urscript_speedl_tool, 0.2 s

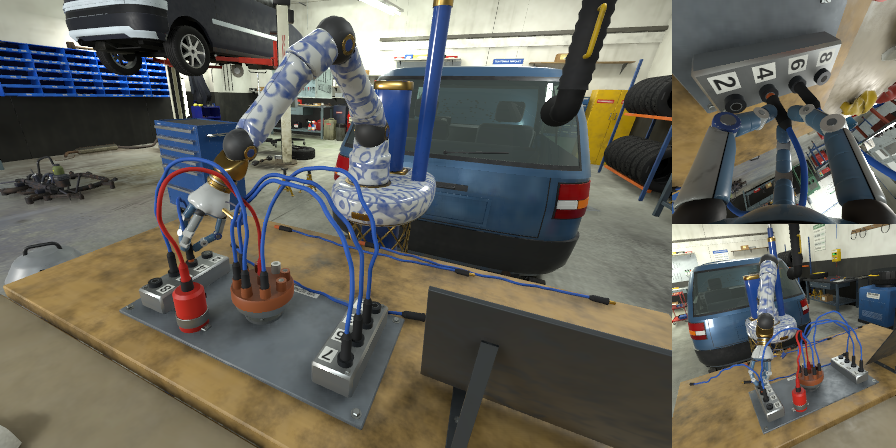R -327 323 617, -49 84 -21, -72 -53 -44, 15, tips 0 -18 147, 12 6 147, -13 7 147. Base. Camera 432, 1 39 92, 100 -3 0

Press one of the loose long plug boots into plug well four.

speedl(in_tool([0.000, 0.000, 0.000, 0.00, 0.00, 0.00]), a=5)
rq_move(254)
set_thumb([0.000, 0.100, -0.060])
set_index([-0.114, -0.065, -0.099])
set_middle([0.113, -0.065, -0.094])
set_base([0.000, 0.000, 0.00])
